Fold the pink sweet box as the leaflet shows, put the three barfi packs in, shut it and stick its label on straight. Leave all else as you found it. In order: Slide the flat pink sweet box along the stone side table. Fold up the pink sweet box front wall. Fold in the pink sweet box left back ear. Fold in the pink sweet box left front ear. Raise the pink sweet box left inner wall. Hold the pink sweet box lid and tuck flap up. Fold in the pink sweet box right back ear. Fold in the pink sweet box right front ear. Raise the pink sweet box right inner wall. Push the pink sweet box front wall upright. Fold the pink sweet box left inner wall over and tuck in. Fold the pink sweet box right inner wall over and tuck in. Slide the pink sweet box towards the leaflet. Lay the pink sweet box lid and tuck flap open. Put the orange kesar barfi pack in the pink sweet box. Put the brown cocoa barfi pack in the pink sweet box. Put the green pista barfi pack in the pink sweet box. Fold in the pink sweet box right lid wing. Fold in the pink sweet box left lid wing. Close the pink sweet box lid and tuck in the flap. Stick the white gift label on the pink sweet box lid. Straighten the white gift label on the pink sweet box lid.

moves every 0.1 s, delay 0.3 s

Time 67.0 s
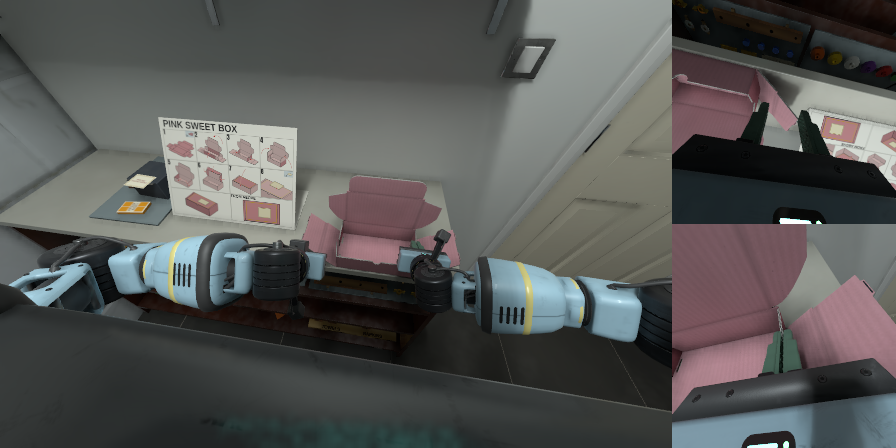C549 R555634350514550585599500483002e613575275 L484621331511577563401500517042e401584300 E509549

L457510523502500499500e457483481
L458510531503500499500e462483482
R500501501 L472508536e480488491
L492503545e501493504
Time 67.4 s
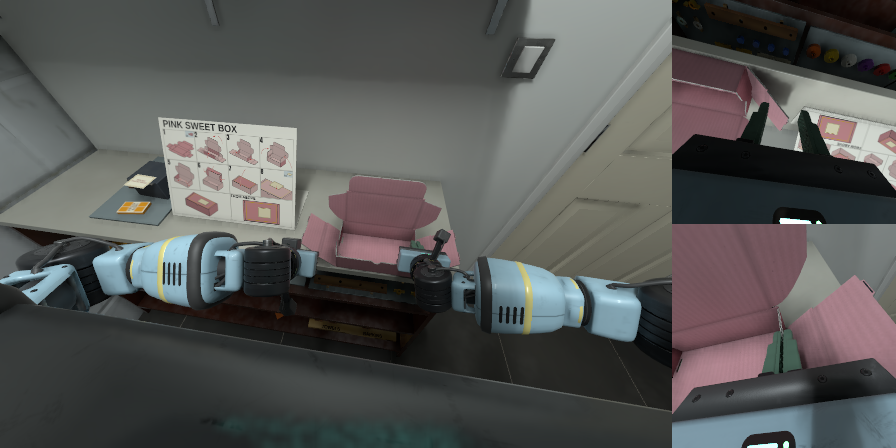C549 R555634350514550585599500483002e613575275 L474623336511576564401500517042e391580296 E509549

L507503550e516497514
L515501551e524499519
L518500546500500498500e526500518
L527495531499500493500e524502515
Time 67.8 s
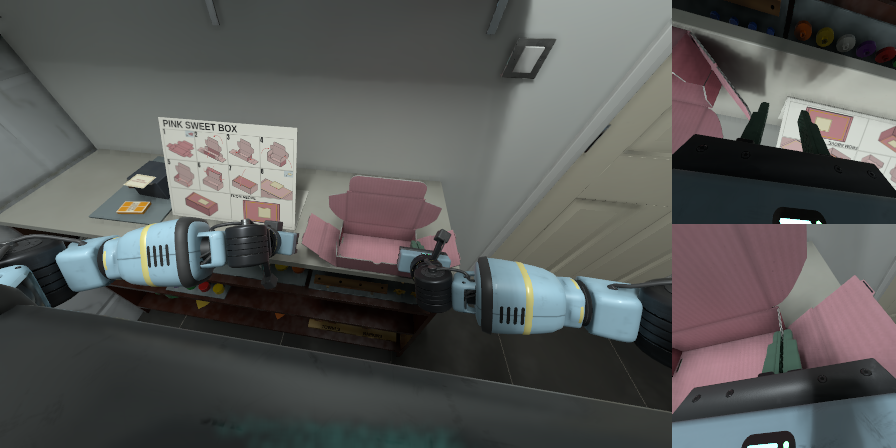C549 R555634350514550585599500483002e613575275 L469626355511575566401500517042e390576297 E509549

L536490515498500488500e521503511
L541487503498500487500e520505509
L542486496498500488500e520505508
L540490494499500492500e523506509
